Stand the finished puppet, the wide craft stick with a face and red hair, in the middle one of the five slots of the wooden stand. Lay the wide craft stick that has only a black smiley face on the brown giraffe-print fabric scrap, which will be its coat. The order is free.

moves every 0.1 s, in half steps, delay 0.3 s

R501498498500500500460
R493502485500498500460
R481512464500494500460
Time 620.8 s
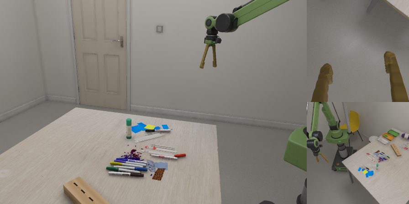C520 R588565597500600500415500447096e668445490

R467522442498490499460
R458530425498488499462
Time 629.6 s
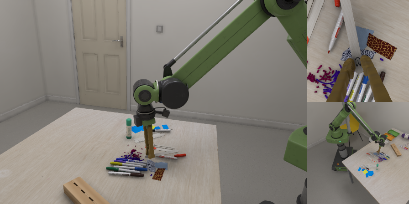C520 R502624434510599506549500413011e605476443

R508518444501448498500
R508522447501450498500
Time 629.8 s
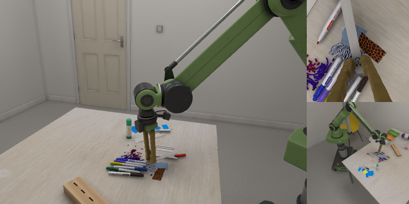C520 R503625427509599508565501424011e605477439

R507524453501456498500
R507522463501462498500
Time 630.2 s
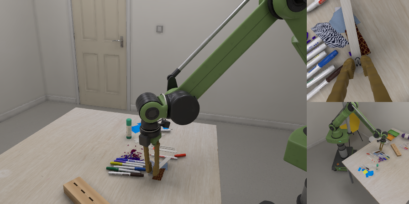C520 R505630416506599512588500453011e604479432

R505516493500492500500
R502508497500498500512
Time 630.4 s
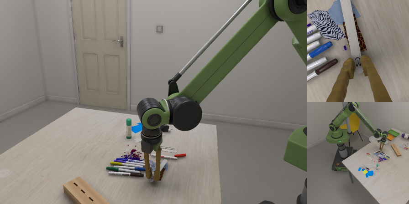C520 R506632413505599513593500463011e603481430

R501500498500500500500
R500500500
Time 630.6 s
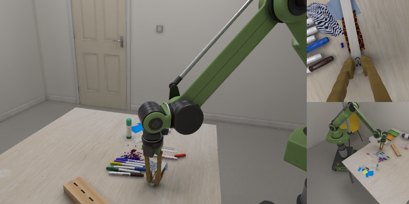C520 R506634412505599513594500467011e603482429

hold
hold
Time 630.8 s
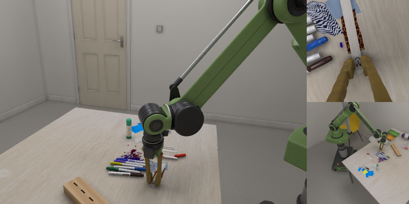C520 R506635412505599513594500467012e602482429

hold
hold
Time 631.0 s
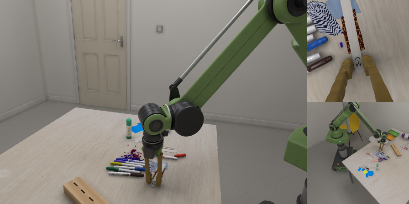C520 R506635412505599513594500467023e602482429

hold
R499486509500488497500
R498472520496472495513
R498468533493458493500
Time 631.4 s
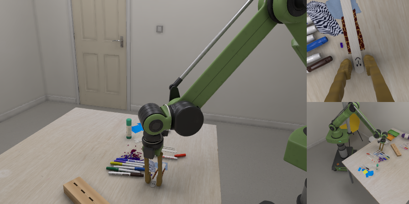C520 R506635412505599513594500467023e602482429

R497470542493448490500
R494472553491440489500
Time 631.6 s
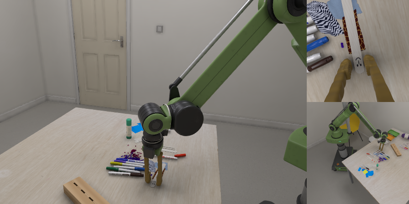C520 R506633414505599513596498473023e603480431

R495476558490436490500
R496482568489434492500
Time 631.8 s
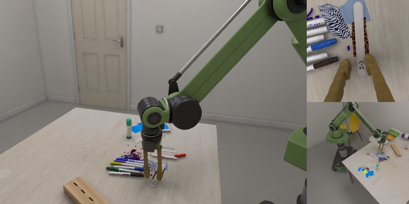C520 R505629418507599511599495490032e604478434

R494486577489434492500
R493490586486434492500
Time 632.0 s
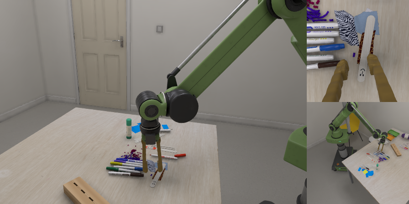C520 R504627424509599509599490514036e605477438

R492494590486434495500
R492498597486432495500
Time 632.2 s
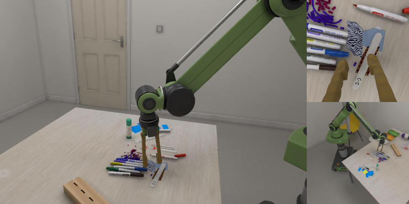C520 R504625432510599507592488538036e605476443

R491500599486434495500
R491502595487438498500
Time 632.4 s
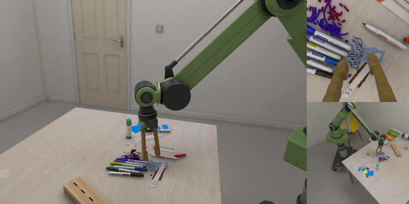C520 R503624442511599503579489560036e604476449

R494502587488444499500
R496502568492456501500
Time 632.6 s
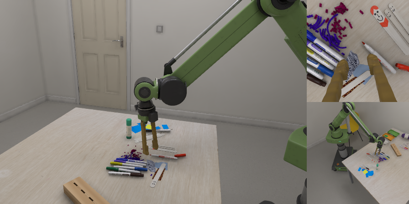C520 R502624452513599501561492579036e603477454

R496502551494468501500
R499500526497482500500
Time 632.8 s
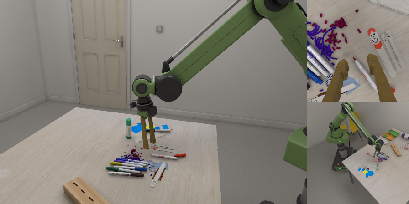C520 R501625463513599498542496591036e602478460

R500500507
hold
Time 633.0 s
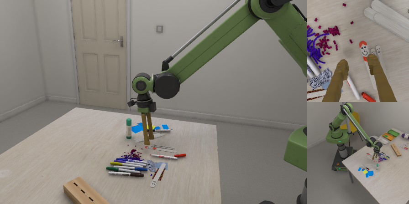C520 R500625470513599497528499596036e602478463

hold
R500512497500502500487
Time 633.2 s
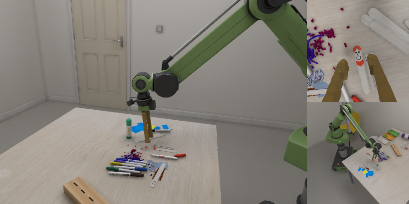C520 R500625472514599496523500597036e602479463

R500524497
R500530500
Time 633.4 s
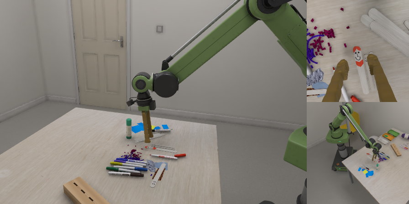C520 R500625472514599497523500597036e602479463

R501528498
R500524497
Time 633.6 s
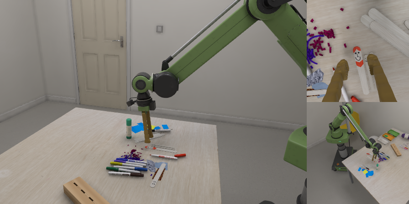C520 R500627472514599496524500597035e600480463

R500518497
R501510498
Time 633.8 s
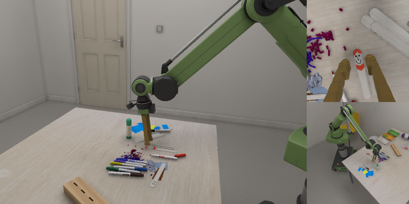C520 R500630472514599496524500597023e599482463

R501506498
R501506498
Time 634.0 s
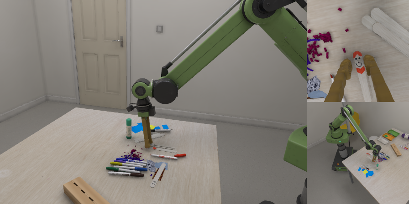C520 R500633472514599496524500597023e598483464

R501506498
R501506498
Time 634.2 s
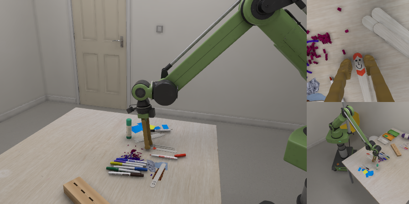C520 R500634472514599496524500597023e597484464

R501508498
hold
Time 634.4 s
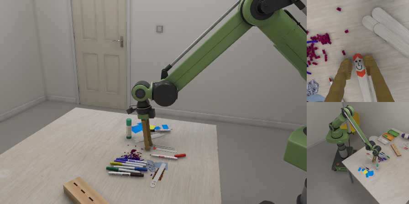C520 R500635472514599497524500597023e597484464

hold
R501508498500500500490
R501508498500500500490
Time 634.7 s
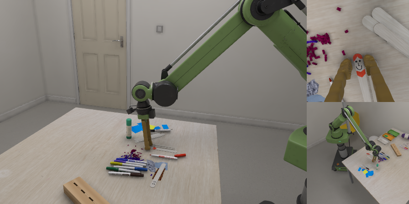C520 R500635472514599497524500597023e597484464

R501508498500500500490
hold
R501508498500500500490
hold
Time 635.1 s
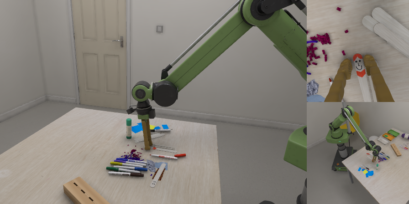C520 R500635472513599497524500597022e597484463

hold
hold
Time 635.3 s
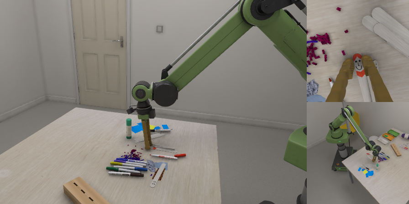C520 R500635472513599497524500597013e597484464

hold
R501508498
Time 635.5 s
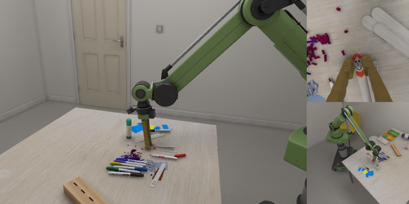C520 R500635472513599497524500597013e597484463

R501506498
R501500498
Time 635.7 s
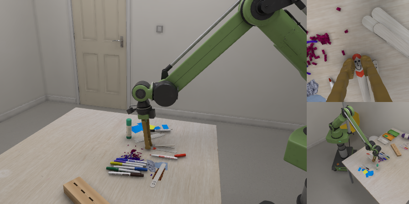C520 R500635472513599497524500597011e597484463

R501492498
R501484498
R501478498
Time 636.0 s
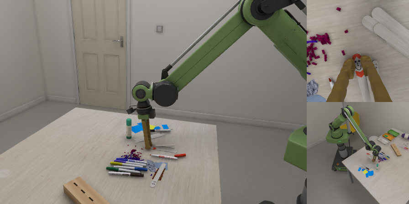C520 R500635472513599497524500597011e597484464

R501476498
R501480498
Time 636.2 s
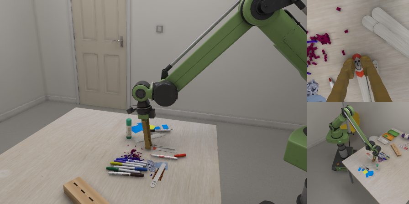C520 R500634472513599497524500597011e598483463

R501488498
hold
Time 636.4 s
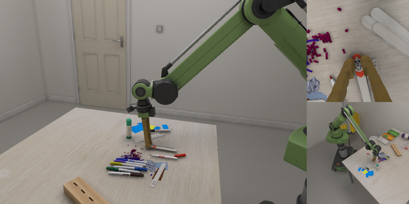C520 R500632472513599497524500597011e599482463

hold
hold
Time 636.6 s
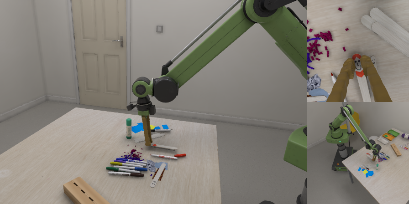C520 R500630472513599497524500597011e600481463

R497476493499508502500
R495452487498518503500
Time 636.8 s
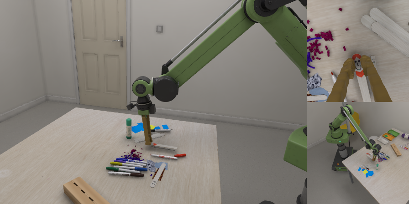C520 R500630472513599497524500597011e600481463

R494446478497530505500
R490452473493540507500
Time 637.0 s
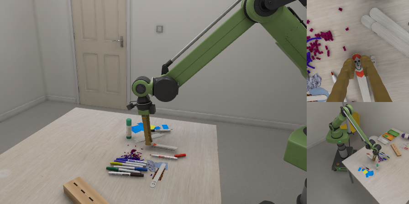C520 R499628472513599496526501597011e601480463

R488458469491546506500
R489462467491550506500
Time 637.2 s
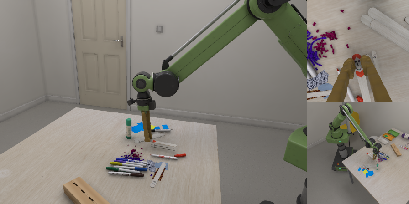C520 R499622470511599493536502593011e604477463

R486470465488550506500
R487472466487550505500
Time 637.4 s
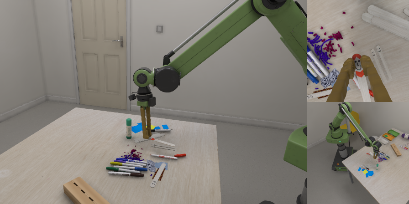C520 R497617467507599489552506585011e606474463

R486476468484550501500
R487476466486550500500
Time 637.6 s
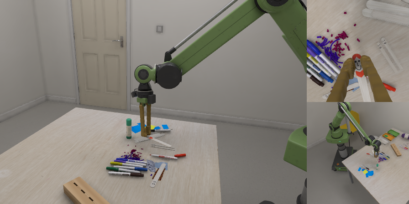C520 R496614463502599484567511574011e609472462

R489478467484550498500
R489480467482550497500
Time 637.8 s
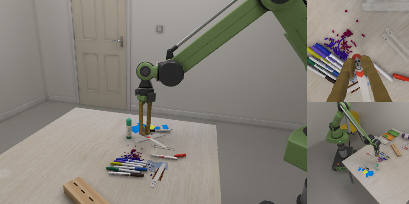C520 R494612459498598478579515559011e610470462

R488480469481550496500
R489482467481548496500
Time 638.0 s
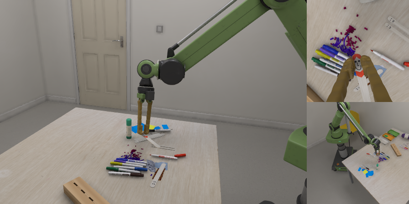C520 R493609456494596474589517542011e612469462

R489482467479548495500
R488482469479548492500
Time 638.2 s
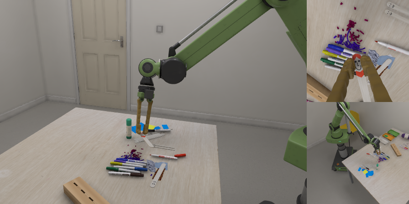C520 R491607453490594468596518523011e613468462

R488484469478546489500
R489484467478546489500
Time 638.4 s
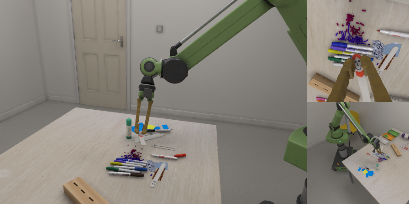C520 R490605449486592464599517504011e614467462

R488484469477546491500
R490484469477544488500
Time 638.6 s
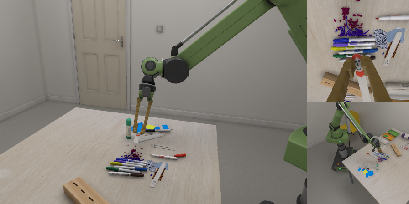C520 R489604446483590459598512486011e614467462

R488486469473544486500
R488486469473542486500
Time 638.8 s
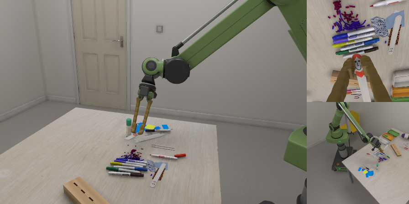C520 R487602443479587455594506468011e615466462

R489486470474542484500
R489486467473542483500
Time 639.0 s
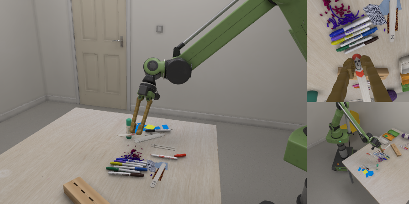C520 R486601440476583451588497452011e615466462

R488486469471540482500
R488488472471540482500
